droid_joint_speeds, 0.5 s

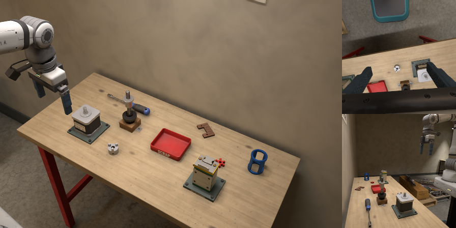R joints -12 -4 114 0 71 12, 420 77 356, 0 0 -100, 0 100 0, 110. Torso joints 514. Base. Camera 12 -642 1012, 59 43 -68, 60 -80 2

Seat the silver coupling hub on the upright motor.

[0.00, -0.01, 0.01, 0.00, 0.00, 0.00, 0.00, 0.000, 0.155, -0.003, -0.048]
